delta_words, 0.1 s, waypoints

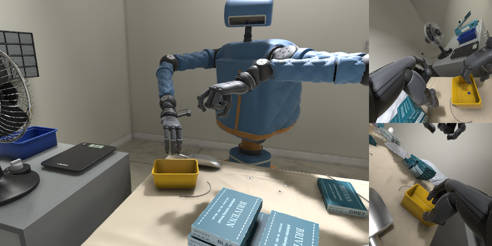R -32 351 847, 2 93 -37, 15 -37 -92, 33, tips 17 22 124, 26 72 124, 6 72 124, -15 72 121. L 86 194 761, -37 92 -13, 83 39 40, 24, tips 17 -19 108, 26 -74 109, 6 -44 75, -13 -40 66. Camera 443, 0 28 96, 100 -1 0

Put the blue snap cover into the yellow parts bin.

R right 1 up 40 away 19 ccw 1 close 1t500500500i500500500m500500500r500500500 L down 1 tipright 1 close 1t500500500i500500500m500500500r500500500
